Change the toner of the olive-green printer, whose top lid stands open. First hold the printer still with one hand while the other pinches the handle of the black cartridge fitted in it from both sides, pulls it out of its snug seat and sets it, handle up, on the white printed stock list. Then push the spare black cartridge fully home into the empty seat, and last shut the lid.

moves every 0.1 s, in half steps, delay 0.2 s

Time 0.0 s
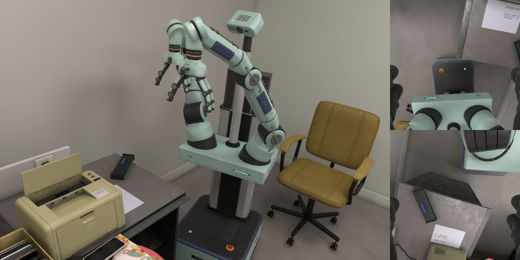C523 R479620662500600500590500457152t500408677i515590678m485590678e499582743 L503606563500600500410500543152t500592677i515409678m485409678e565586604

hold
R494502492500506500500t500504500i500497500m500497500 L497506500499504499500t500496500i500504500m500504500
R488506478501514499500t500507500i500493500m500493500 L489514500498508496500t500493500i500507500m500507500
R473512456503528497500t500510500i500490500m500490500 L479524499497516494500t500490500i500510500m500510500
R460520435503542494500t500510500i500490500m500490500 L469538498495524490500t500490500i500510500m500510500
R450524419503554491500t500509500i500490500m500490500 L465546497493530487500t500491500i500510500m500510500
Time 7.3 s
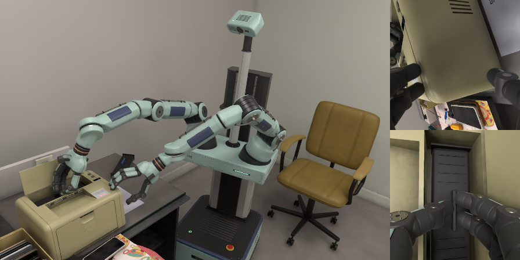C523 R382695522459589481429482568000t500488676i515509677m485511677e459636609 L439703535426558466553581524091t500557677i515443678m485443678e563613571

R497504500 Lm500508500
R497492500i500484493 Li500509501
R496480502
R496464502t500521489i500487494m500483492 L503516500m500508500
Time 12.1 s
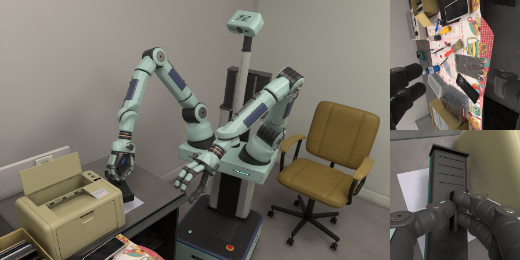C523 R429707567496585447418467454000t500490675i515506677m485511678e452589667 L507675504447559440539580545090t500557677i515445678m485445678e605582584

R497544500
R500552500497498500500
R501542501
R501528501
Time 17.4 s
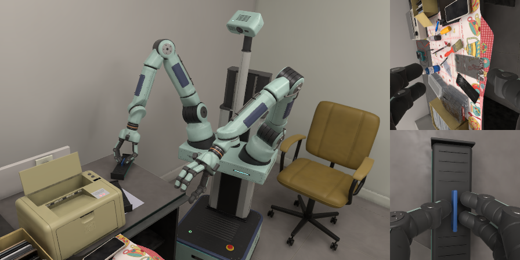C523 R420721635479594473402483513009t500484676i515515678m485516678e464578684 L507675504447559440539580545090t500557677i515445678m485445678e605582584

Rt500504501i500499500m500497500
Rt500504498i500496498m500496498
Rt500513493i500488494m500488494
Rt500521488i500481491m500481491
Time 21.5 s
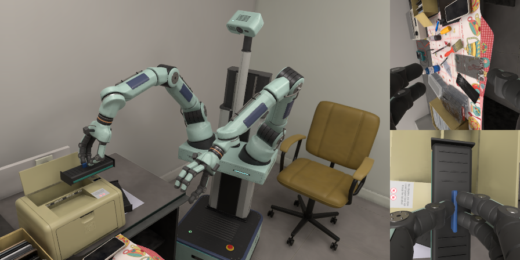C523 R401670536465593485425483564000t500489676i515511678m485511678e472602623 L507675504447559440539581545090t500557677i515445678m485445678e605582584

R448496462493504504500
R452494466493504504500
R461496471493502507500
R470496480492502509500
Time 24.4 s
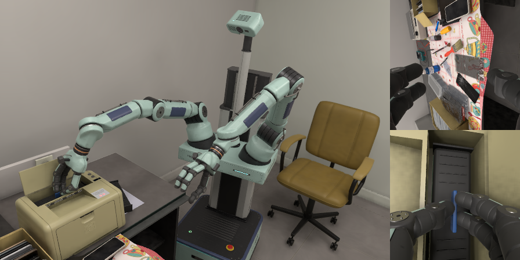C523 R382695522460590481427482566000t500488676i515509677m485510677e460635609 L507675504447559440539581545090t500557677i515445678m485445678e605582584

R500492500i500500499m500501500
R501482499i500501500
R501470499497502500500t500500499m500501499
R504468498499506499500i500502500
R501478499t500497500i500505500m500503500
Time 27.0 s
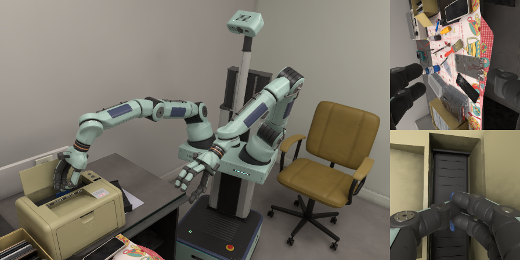C523 R383692522461590480428484568000t500496675i515504677m485506674e460635609 L507675504447559440539581545090t500557677i515445678m485445678e605583584

R504486498
R508486494m500486494
R511494494t500518490i500486493m500488495
R505508494t500520489i500484492m500486494
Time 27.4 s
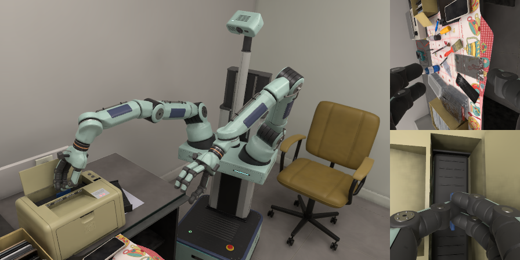C523 R384690521462590480428485568000t500496675i515504677m485505675e460636608 L507675504447559440539581545090t500557677i515445678m485445678e605583584

R497514497t500520488
R490512499i500483492 L500500500
R486514500m500487494
R486522500
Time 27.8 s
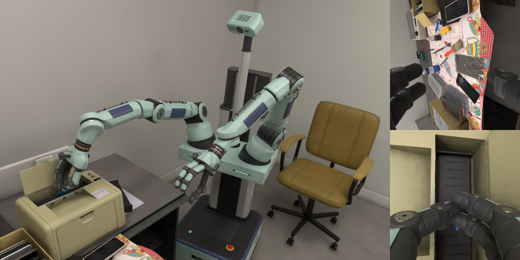C523 R384691520462590480428485568000t500496675i515504677m485504675e460638608 L507675504447559440539581545090t500557677i515445678m485445678e605582584

R492528500500500500500t500516491i500487494m500491496
R496536499t500510494i500492496m500496499
R496540499t500504497i500497498m500501501
Rt500498500i500502500m500506503
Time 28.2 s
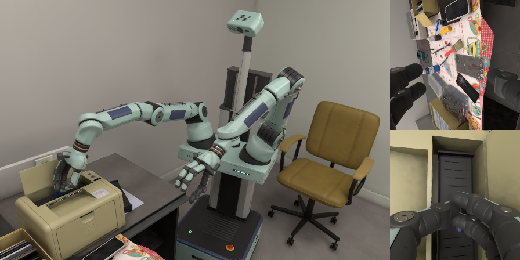C523 R384692520462590479428485568000t500495675i515504677m485503674e459640608 L507674504447559440539581545090t500557677i515445678m485445678e605582584

Rt500499500m500508503
R490520505t500499500
R489520506i500501501
Rm500508504
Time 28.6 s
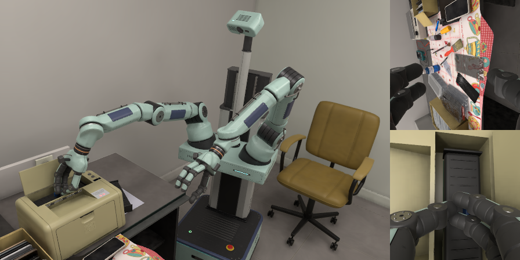C523 R384694520462590479428485568000t500492675i515505677m485502674e460639607 L507675504447559440539581545090t500557677i515445678m485445678e606582584

Ri500499500
R492516506
R497496503t500497500i500502500m500511504
R501474501500502500500t500491501i500508501m500516505
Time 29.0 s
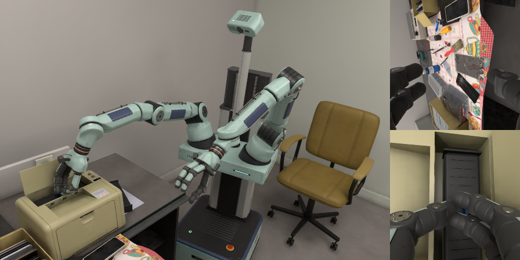C523 R384694520462590479428485568000t500491675i515506677m485502674e460639608 L507675504447559440539581545090t500557677i515445678m485445678e605582584

R496468507502502504500t500487501i500511501m500518504
R492478512503502506500i500510501
R489498512504502504500t500496500 L500500500
R492514506503502503500i500502500m500501501 L500502500
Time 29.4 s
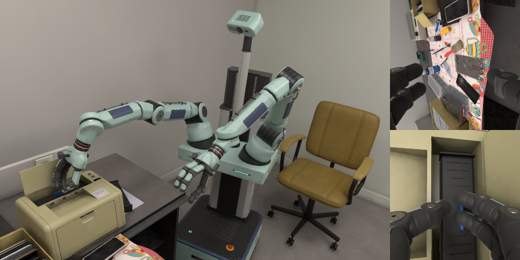C523 R383689522459590482430482569016t500479676i515516678m485519678e460638608 L507675504447559440539581545090t500557677i515445678m485445678e605582584

R496522502501500501500m500499500
R500522500499498499500t500501500m500499500 L503498500
R500520500
R500518503500500497500t500501501m500499500 L497500500
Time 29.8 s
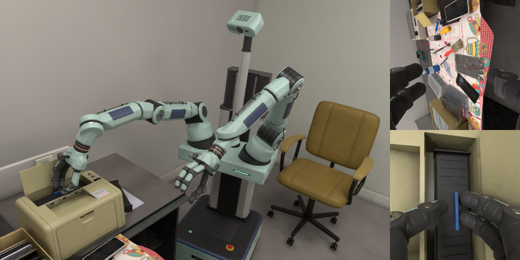C523 R382693522459589482429481568016t500479676i515517678m485518678e460637608 L507675504447559440539581545090t500557677i515445678m485445678e606582584

Rt500501501
Rt500501500i500496499m500498500
Rt500504498i500493498m500495499
Rt500504498
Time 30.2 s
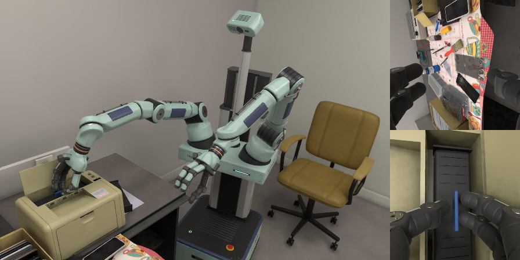C523 R382694522460590482429482569011t500483676i515517678m485516678e460637608 L507675504447559440539581545090t500557677i515445678m485445678e605582584

hold
R499504499t500506498i500494498m500494498
R499504499t500514494i500488495m500487495
R500506500m500488495
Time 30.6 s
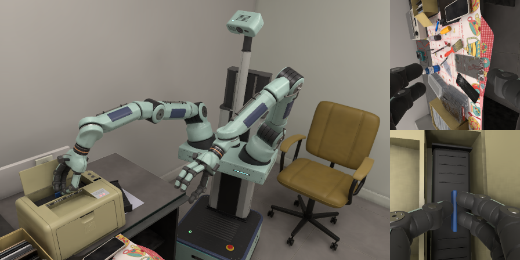C523 R382695522460590482429482568000t500488674i515509676m485512677e460637608 L507675504447559440539580545090t500557677i515445678m485445678e605583584

R500506500m500488495
Rt500515493i500489495m500487494
R497508497t500517492i500488495m500485493
R497510497
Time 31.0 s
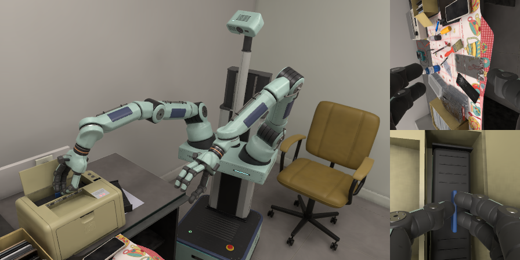C523 R382695522460590482429482568000t500488674i515508675m485511677e460637608 L507675504447559440539581545090t500557677i515445678m485445678e605582584

R496514499t500518491i500486494m500483493
R496520499
R496528499
R497530500
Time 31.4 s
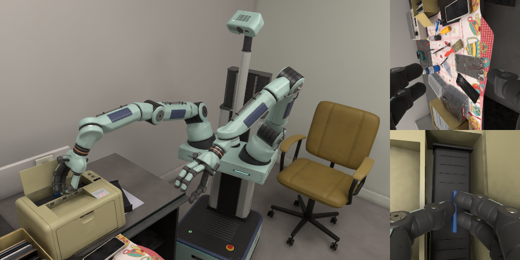C523 R382695522459590482429482568000t500489673i515508675m485511677e460639608 L507675504447559440539581545090t500557677i515445678m485445678e605582584

R499532501
hold
hold
R499516501t500513494i500489496m500488495
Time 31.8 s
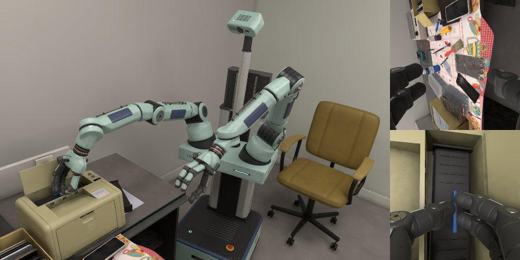C523 R382695521459589481429482568000t500489673i515508675m485511676e460639608 L507675504447559440539581545090t500557677i515445678m485445678e605583584

R500504500500500497500t500505498i500496499m500496499
R500498500t500499500i500501500m500501500
R500492500
R500480500500500500500i500501500
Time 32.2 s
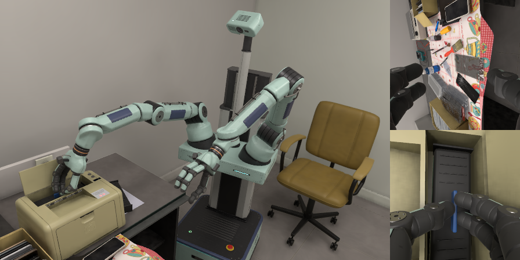C523 R382695521460590481429483568000t500488674i515508676m485512677e460638608 L507675504447559440539580545090t500557677i515445678m485445678e605583584

R500468503
R507450510499496499500
R516438515497492494500t500498501i500504501m500502500
R528422523494486492500t500497502i500506502m500503501
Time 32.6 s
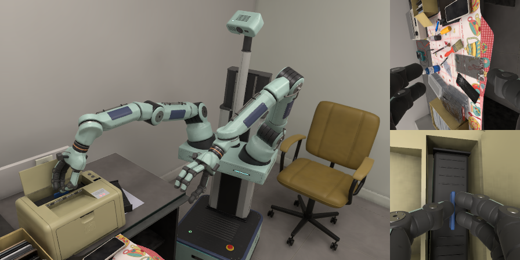C523 R382689522460590480428483568000t500488674i515509676m485512677e460636609 L507675504447559440539580545090t500557677i515445678m485445678e605582584

R535414530491482489500t500496502i500506502m500504501
R535410536491482489500t500496502i500504501
R531412537491482489500i500503501
R513428542493480487500
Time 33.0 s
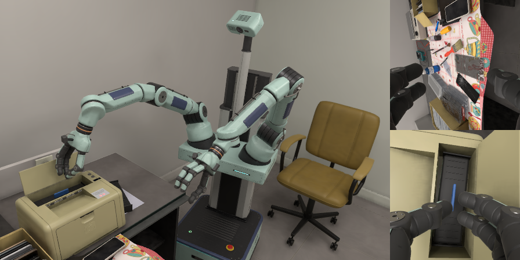C523 R389672527469591471420492560009t500484676i515515677m485516678e462614620 L507675504447559440539580545090t500557677i515445678m485445678e605582584

R492446550491480486500
R461468565492480485500
R439480577491478483500
R427486583491476483500
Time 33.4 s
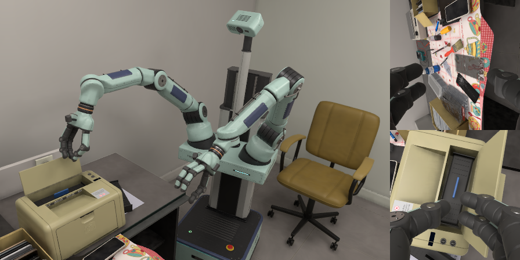C523 R388660537481591462412502548011t500482676i515516678m485516678e457604632 L507675504447559440539580545090t500557677i515445678m485445678e605582584

R427490580492476485500
R437506567493480487500
R446528551494488492500
R463548531498494496500
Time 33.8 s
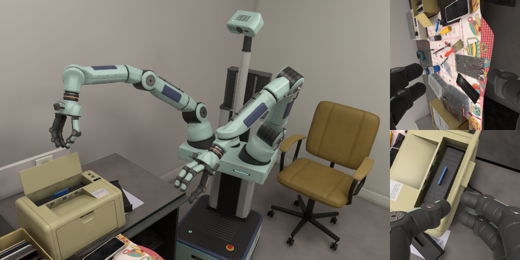C523 R372659555499589455406515532011t500482676i515516678m485516678e443612640 L506675504447559440539580545090t500557677i515445678m485445678e605582584

R478562512
R497560492
R515544478
R533518468503502503500
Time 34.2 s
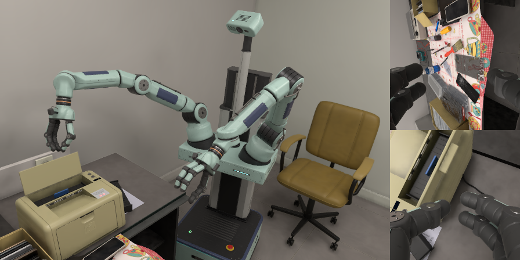C523 R369669557501589454406516530011t500482676i515516678m485516678e438616642 L506675504447559440539580545090t500557677i515445678m485445678e605582584

R547498459504502504500
R554490455510504507500
R557492454514506511500t500499500
R555498456517508514500
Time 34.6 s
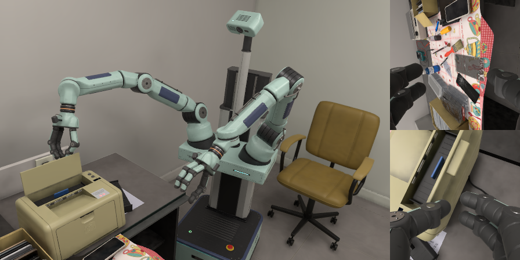C523 R378671548497591459406511533011t500482676i515516678m485516678e444612639 L506675504447559440539580545090t500557677i515445678m485445678e605582584

R551504457517508514500
R547516462519508515500
R543524463519508515500
R539530468519506515500t500499501
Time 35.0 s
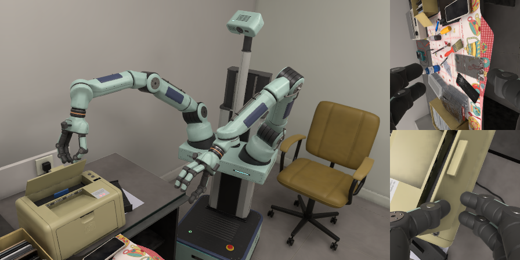C523 R387672541487594470408499538012t500482676i515516678m485516678e454609629 L507675504447559440539580545090t500557677i515445678m485445678e605582584

R535532472519506515500
R529536478517506514500
R523538481516506512500
R517536485513504510500
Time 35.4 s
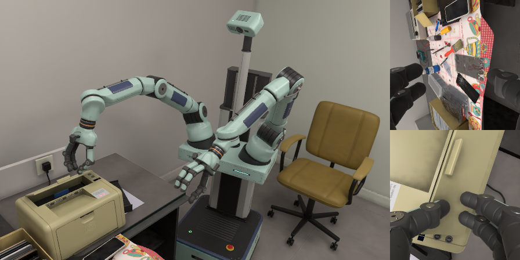C523 R395680535475595484411483542013t500481677i515516678m485516678e462613620 L507675504447559440539580545090t500557677i515445678m485445678e605582584

R514534488510502507500
R510528493
R507526496501500501500t500501499
R501524499t500499500
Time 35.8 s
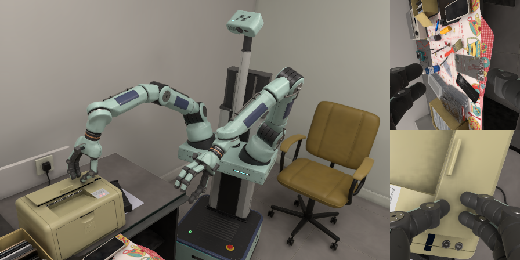C523 R398686532470595490412477542011t500483676i515516678m485516678e466617614 L507675504447559440539580545090t500557677i515445678m485445678e605582584

R500530500
R496534502t500495502
R494538503t500493503
R492534503t500491505 L499502499
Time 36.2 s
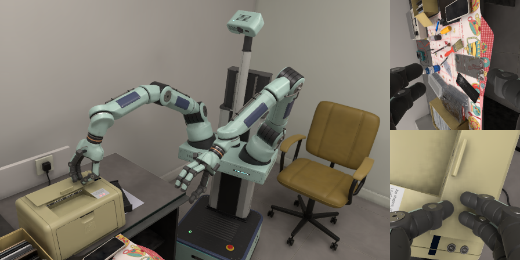C523 R399688532470595490412477542006t500488673i515516678m485516678e467617614 L507675504447559440539581545090t500557677i515445678m485445678e605582584

Rt500489506
Rt500487507m500500501
Rt500486507
Rt500484507
R490528505t500480507i500503500m500504500 Lt500503500i500497500m500497500
R492514503t500474507i500507500m500507500 Lt500506500i500493500m500493500
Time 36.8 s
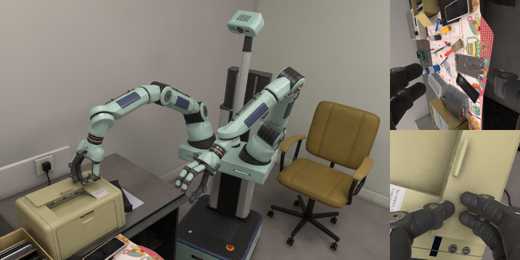C523 R399688532470595489412477542006t500488674i515516678m485517678e466617614 L507675504447559440539581545090t500557677i515445678m485445678e606583584

R492500503t500469506i500510500m500510500 Lt500509500i500490500m500490500
R499488501t500465504i500511500m500511500 Lt500510500i500489500m500489500
R506470500t500465502i500511500m500511500 L500500500t500511500i500489500m500489500
R511446502t500474499i500511500m500511500 L501500499t500513500i500489500m500489500
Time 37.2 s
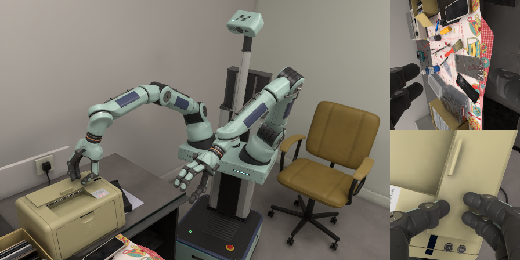C523 R397685533470595490412477542037t500467678i515526678m485526678e466617614 L506675504447559440539581545108t500566677i515435678m485435678e605583584

R516420515t500499498i500512500m500511500 Lt500512500i500489500m500489500
R531414532t500507498i500512500m500511500 Lt500510500i500489500m500489500
R541418550t500506499i500512500m500511500 Lt500511500i500489500m500489500
R551426559t500498500i500511500m500512500 Li500490500m500490500
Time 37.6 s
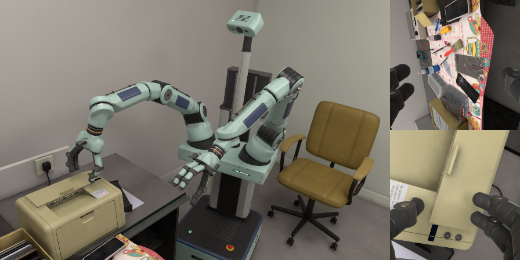C523 R400674534470595490412477541068t500447677i515538678m485538678e469610617 L507675504447559440539580545134t500580677i515423679m485423678e606583584

R556436561t500493500i500511500m500512500 Lt500507500i500492500m500492500
R553446555t500490500i500511500m500512500 L501500501t500504500
R542456545t500489500i500512500m500512500
R532470533t500489500i500512500m500511500
